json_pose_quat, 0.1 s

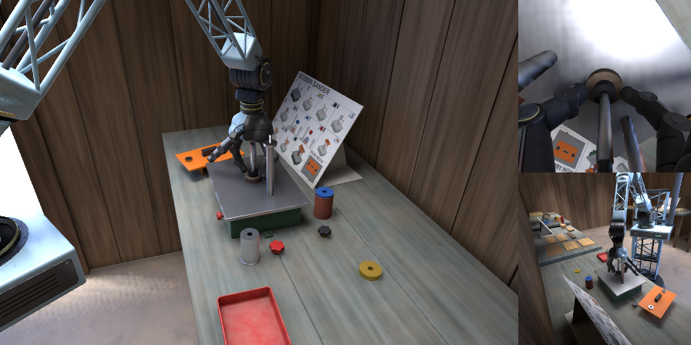R 700 0 133, 0 0 -100, -21 98 0, 38, tips 0 -32 176, 30 125 157, 0 30 178, -30 125 157. Camera 56 -635 663, 62 59 -52, 68 -73 -1
{"arm": {"position": [0.700, 0.000, 0.133], "rotation": [0.000, -0.105, 0.994, 0.001], "gripper": 0.038, "thumb": [0.000, -0.032, 0.176], "index": [0.030, 0.125, 0.157], "middle": [0.000, 0.030, 0.178], "ring": [-0.030, 0.125, 0.157]}}

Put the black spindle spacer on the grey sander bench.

{"arm": {"rotation": [0.001, -0.106, 0.994, 0.001], "gripper": 0.023, "thumb": [0.000, -0.024, 0.176], "middle": [0.000, 0.020, 0.178], "ring": [-0.030, 0.124, 0.157]}}
